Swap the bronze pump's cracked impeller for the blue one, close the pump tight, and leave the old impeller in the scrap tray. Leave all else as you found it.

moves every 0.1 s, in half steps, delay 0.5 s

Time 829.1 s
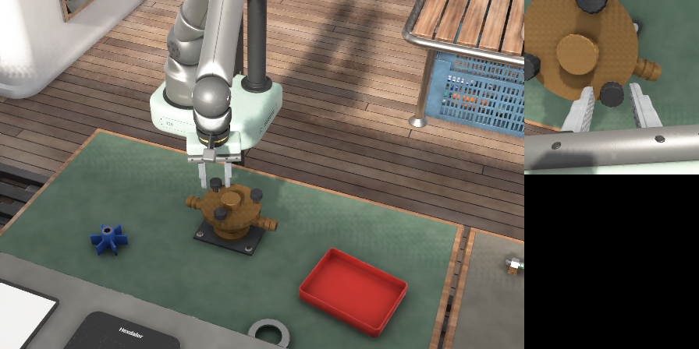C541 R476746519500600500400500493040e483643597

hold
hold
hold
R500500500500460500500
R500500500500418500500
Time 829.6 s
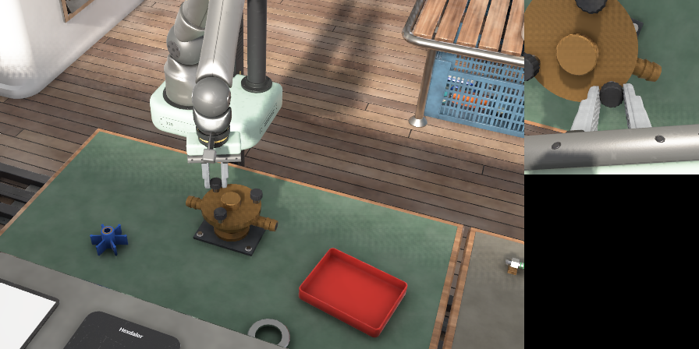C541 R476746519500600500400500493025e483643597

R500498500500400500500
R500498500500394500500
R500498500500392500500
R500498500500392500500
R500498500500392500500
R500498500500392500500
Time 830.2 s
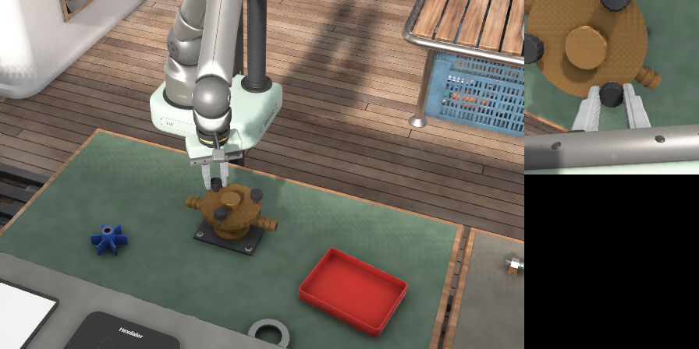C541 R476746519500600500407500464025e481643597

R500498500500392500500
R500496500500392500500
R500496500500392500500
R500496500500392500500
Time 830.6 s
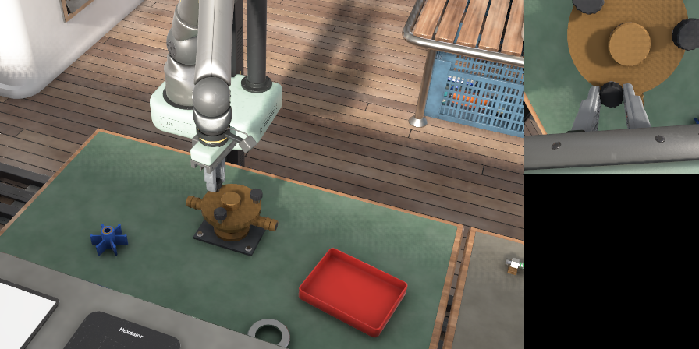C541 R476746519500600500463500407025e475641596

R500496500501392498500
R500496500501392498500e487498499
R500496500500392500500
R499496502500392500500
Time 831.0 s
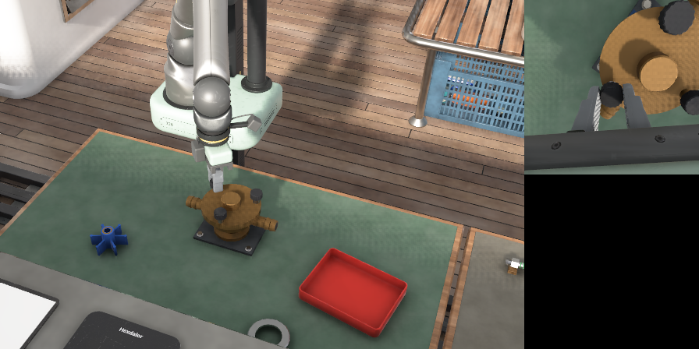C541 R476746518500600500544500410025e469640596

R499496502500392500500
R499496502500392500500
R499494502500392500500
R499494502500392500500
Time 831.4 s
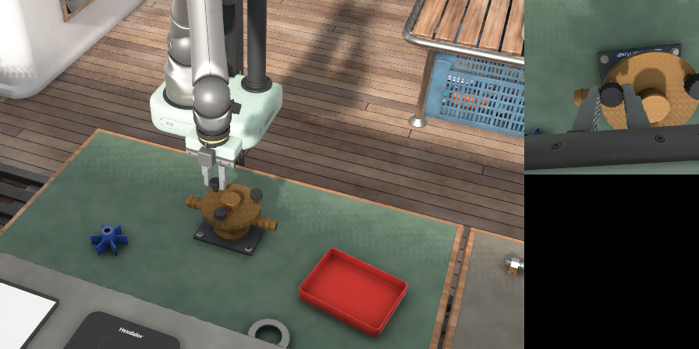C541 R476746518500600500596500472025e465640595

R499494502500392500500
R499494502500392500500
R499494502500392500500
R499494502500392500500
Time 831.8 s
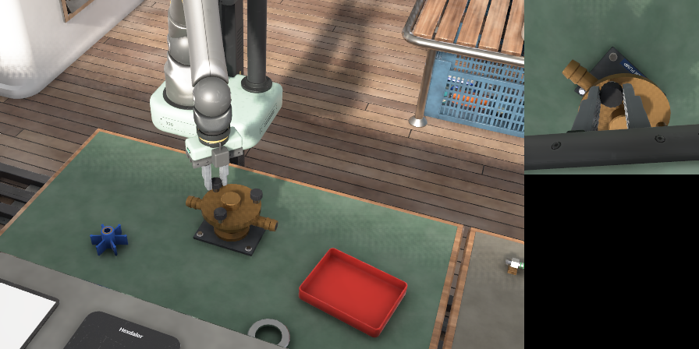C541 R476746518500600500585500552025e461639594

R500494500500392500500
R500492500500392500500e488500500
R500492500500392500500
R500492500500392500500
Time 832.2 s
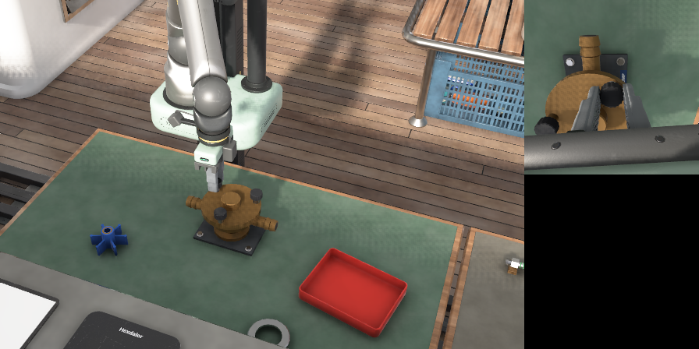C541 R476746518500600500519500598025e457639594

R500492500500392500500
R500492500500396500500
R500492500500420500500
R500492500500446500500
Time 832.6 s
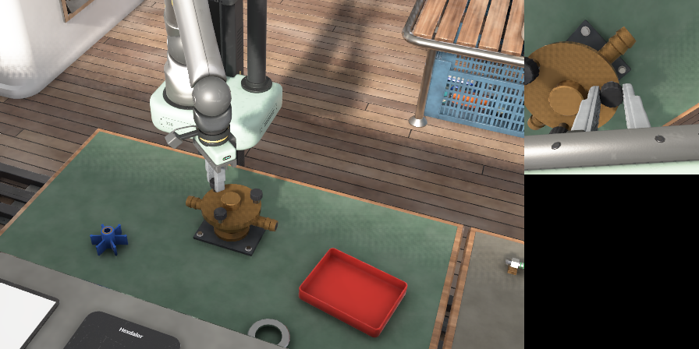C541 R476746519500600500440500580025e453640593

R500492500500458500500
R500492500500460500500e483502497
R500492500500466500500e465508493
Re470506496
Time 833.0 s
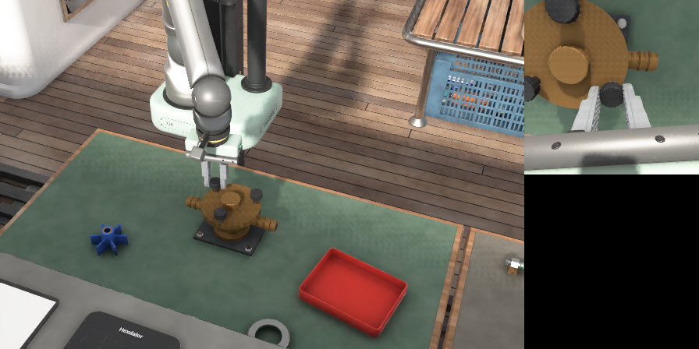C541 R476746519500600500401500511025e449640592

R500492500500496500500
hold
hold
R500492500500500500510
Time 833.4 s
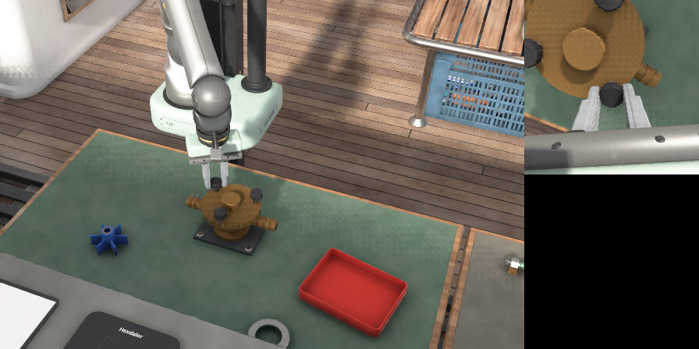C541 R476746519500600500404500474025e446641591

hold
hold
hold
R499502502500516500500
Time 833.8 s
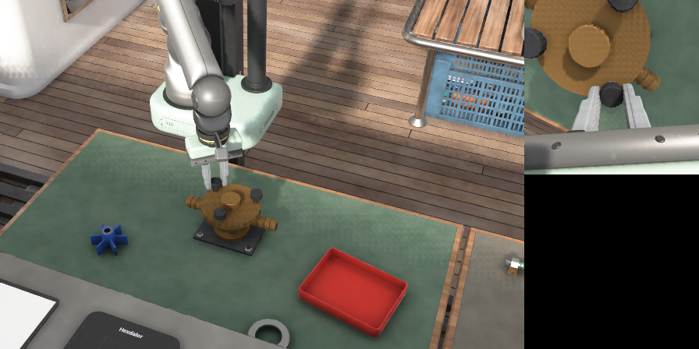C541 R476746519500600500406500466025e442642590

R499502502500554500500
R502502501502586501500
R502500501500600500500
R500500500500606500500
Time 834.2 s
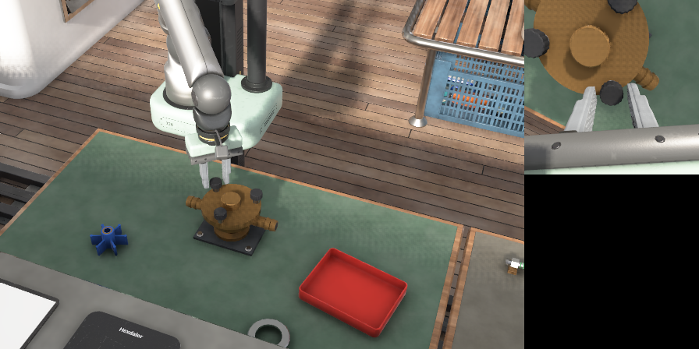C541 R476744518500600500406500466035e442641590

R500500500500608500500
R500502500500608500500
R499500502500608500500
R500500500500608500500
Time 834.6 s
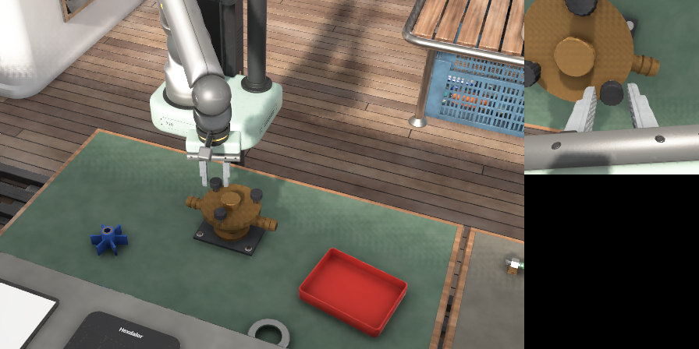C541 R476745519500600500401500513035e445641591

R500500500500608500500
R500500500502606501500
R500500500502606501500
R500500500500608500500
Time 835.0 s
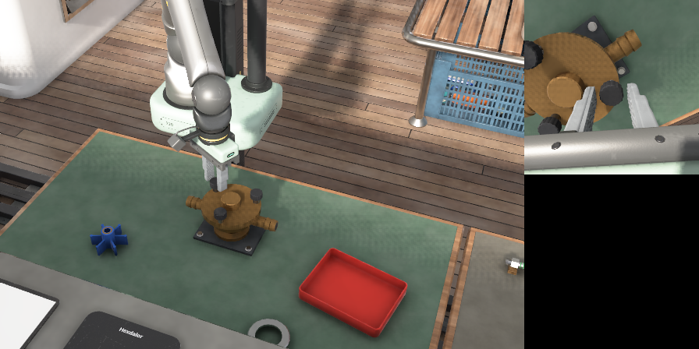C541 R476745519500600500443500582035e449640592

R500500500500610500500
R500502500500608500500
R500502500500608500500
R500500500500608500500
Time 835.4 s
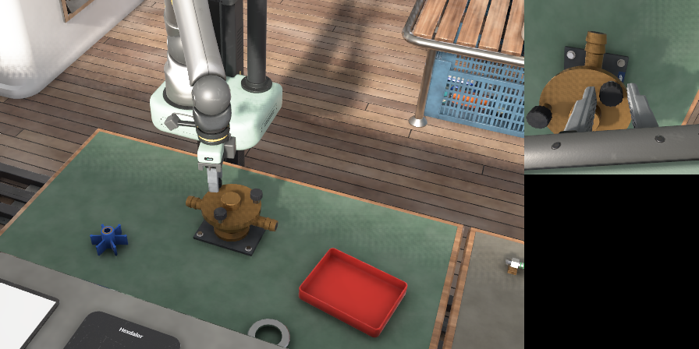C541 R476745519500600500521500598035e453640593

R501500498500608500500
R500500500500608500500
R502500501500608500500
R500500500500608500500
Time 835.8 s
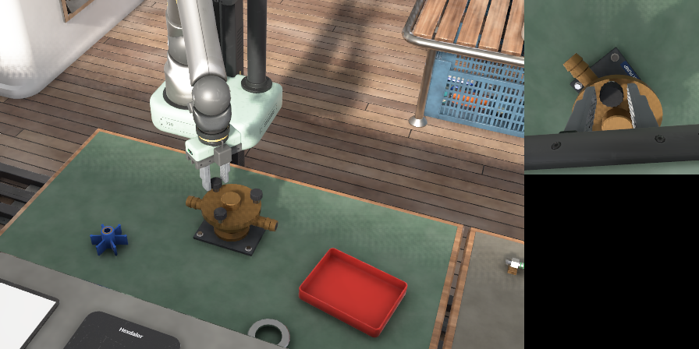C541 R476745519500600500587500550035e457639594

R500500500500608500500
R500502500500608500500e526502504
R500502500500608500500
R500500500500608500500
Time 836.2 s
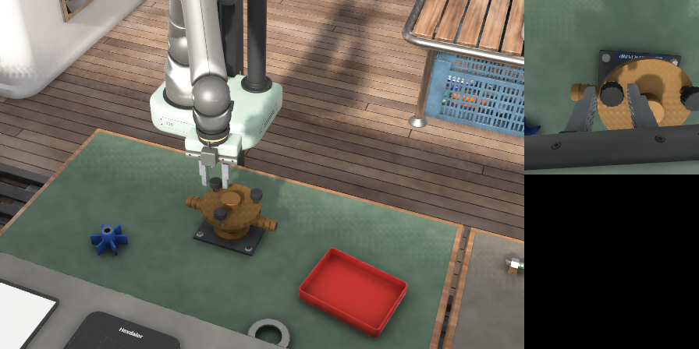C541 R476745519500600500595500469035e461639594

R500500500500608500500
R500500500500608500500
R500500500500608500500
R500500500500608500500
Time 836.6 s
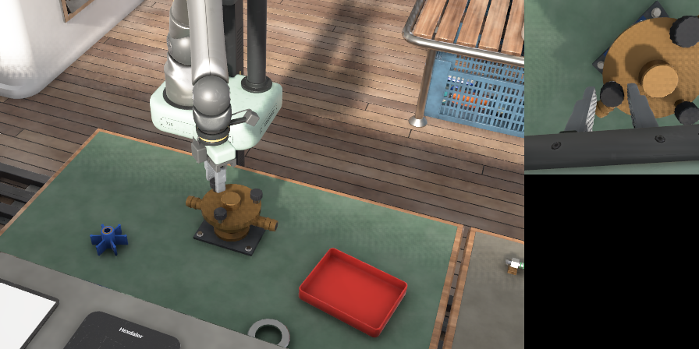C541 R476745519500600500541500409035e465640595

R500502500500608500500
R500500500500604500500
R502500501500600500500
R500500500500582500500
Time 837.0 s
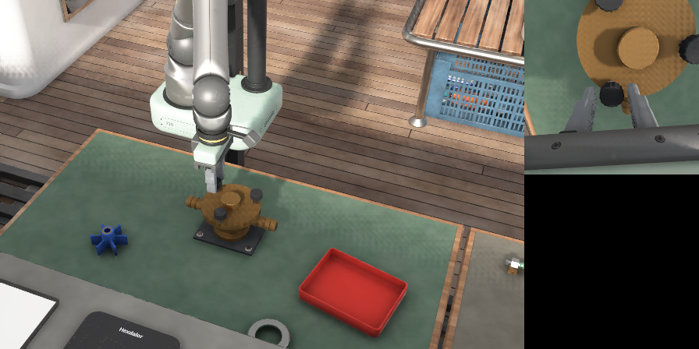C541 R475745519500600500461500408035e470640596

R500500500500544500500
hold
hold
R500500500502498501465
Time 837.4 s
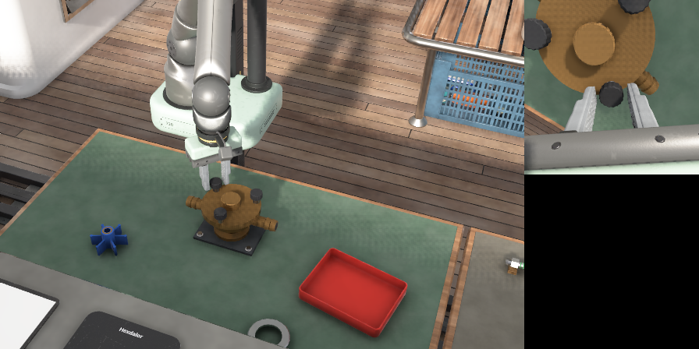C541 R476745519500600500406500466035e475641597

hold
R500502500500500500500
hold
hold
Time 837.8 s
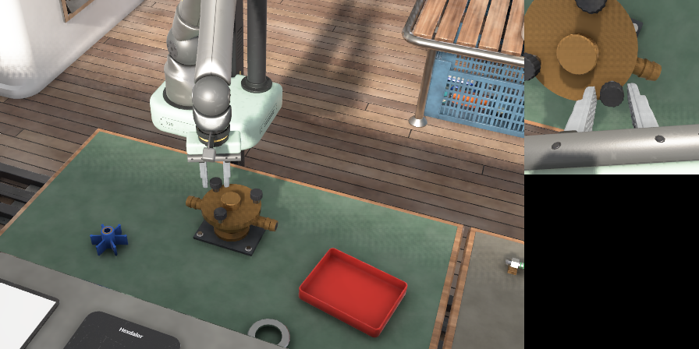C541 R476745519500600500400500494035e477641597

hold
R500500500500458500500
R500500500500418500500
R500500500500400500500
R500500500500394500500
R500500500500392500500
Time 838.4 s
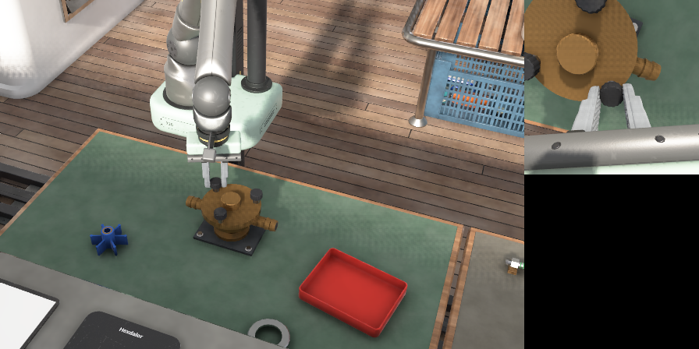C541 R476745519500600500400500494025e477642597

R500500500500392500500
R500500500500392500500
R500500500501392498500
R502498501501392498500e487498499
